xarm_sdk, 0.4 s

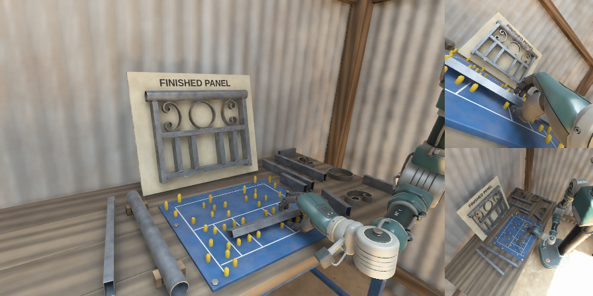R 404 -51 41, 59 -48 -64, 50 -41 77, 28, tips 15 25 124, 23 68 125, 6 68 126, -10 40 66, -21 39 60. Base. Camera 354 538 400, 37 -88 -30, -92 -39 3
arm.set_servo_cartesian([403.9, -51.3, 40.7, 130.0, 0.0, 50.9])
arm.set_gripper_position(245)
arm.move_thumb(14.6, 25.4, 124.2)
arm.move_index(23.5, 68.1, 125.4)
arm.move_middle(6.2, 68.0, 125.5)
arm.move_ring(-9.8, 40.2, 65.9)
arm.move_little(-21.2, 39.3, 59.7)
base.move(0.0, 0.0, 0.0)

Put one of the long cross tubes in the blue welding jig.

arm.set_servo_cartesian([411.4, -56.2, 37.8, 130.0, 0.0, 50.9])
arm.set_gripper_position(246)
arm.move_thumb(14.8, 25.1, 124.2)
arm.move_index(23.4, 68.0, 124.9)
arm.move_middle(6.2, 68.1, 125.6)
arm.move_ring(-10.1, 40.2, 65.6)
arm.move_little(-21.0, 39.3, 59.8)
